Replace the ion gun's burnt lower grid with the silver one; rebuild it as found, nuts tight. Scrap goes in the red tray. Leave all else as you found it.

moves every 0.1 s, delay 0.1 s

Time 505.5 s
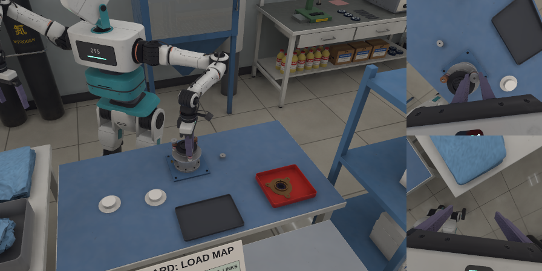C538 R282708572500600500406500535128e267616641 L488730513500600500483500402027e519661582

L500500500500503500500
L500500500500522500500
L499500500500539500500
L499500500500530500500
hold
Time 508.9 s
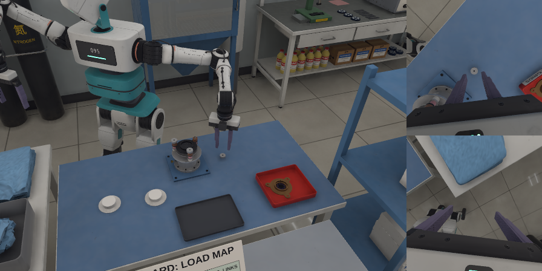C538 R282709572500600500406500535128e267616641 L525752540500600500599500490044e520673614

L500511500
L500505500
hold
hold
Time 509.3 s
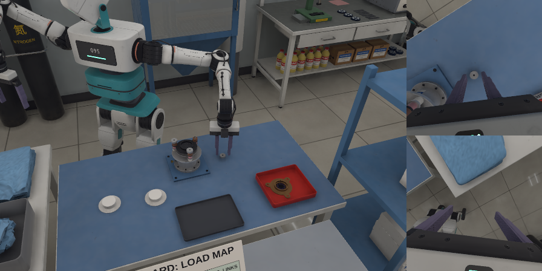C538 R282708572500600500406500535128e267616641 L525756540500600500600500498044e520674613

hold
L500505500
L499510500
L499512500
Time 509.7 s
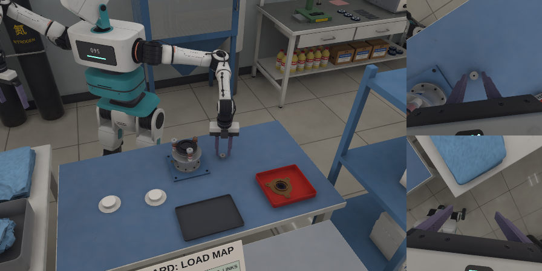C538 R282708572500600500406500535128e267616641 L525759540500600500600500498044e520674613

L500510500
L500507500
hold
L500501500
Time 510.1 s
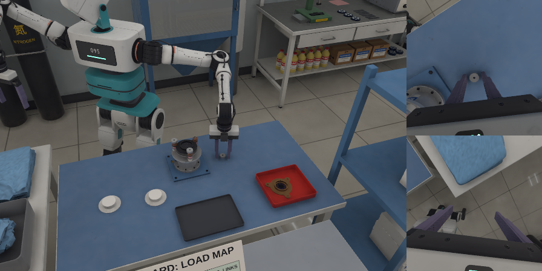C538 R282708572500600500406500535128e267616641 L524762540500600500600500498044e520674612

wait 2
L500500500500499500460
L500500500500499500460
L500500500500500500460
L500500500500500500460
